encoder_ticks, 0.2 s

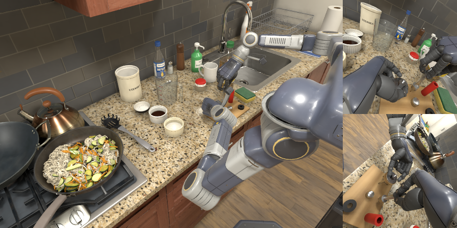R joints 51 78 -90 81 109 -63 -72, 522 -168 122, 18 0 -98, -2 100 0, 0, tips 14 39 124, 23 46 124, 6 59 126, -10 41 62, -21 39 56. L joints 35 34 -94 95 -11 -36 121, 505 -93 84, 23 -83 -50, -96 -26 0, 17, tips 15 -24 124, 15 -70 125, 6 -43 74, -10 -40 66, -21 -39 60. Torso joints 695. Base. Camera -38 622 759, 60 -48 -64, -66 -75 -4
2625,2936,1023,2970,3283,1327,1231,0,14,39,124,23,46,124,6,59,126,-10,41,62,-21,39,56,2449,2438,976,3126,1923,1633,3428,17,15,-24,124,15,-70,125,6,-43,74,-10,-40,66,-21,-39,60,695,0,0,2048

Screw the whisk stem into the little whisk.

2595,2981,1066,2951,3337,1248,1187,0,16,49,121,24,49,125,5,50,122,-10,41,59,-20,40,54,2451,2433,974,3120,1917,1640,3429,17,15,-24,125,15,-70,125,6,-43,74,-10,-40,66,-21,-39,60,695,0,0,2048
